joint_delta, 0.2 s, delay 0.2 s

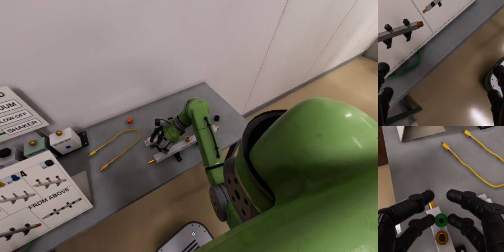R joints 19 -36 76 74 91 -129 66, 466 -149 159, 30 62 -72, 91 -42 1, 15, tips 18 -15 147, 18 15 147, -18 16 147, -18 -16 147. L joints 67 -29 68 72 100 -147 46, 346 431 109, 50 -35 -79, -73 -66 -18, 126, tips 18 74 147, 18 -74 147, -18 -74 147, -18 74 147. Torso joints 788. Base. Head -37 52. Camera 91 -44 749, 49 -37 -79, -60 -80 0

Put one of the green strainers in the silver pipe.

R502499508492513485505501t500500500i500500500m500497499r500503499 B500500500
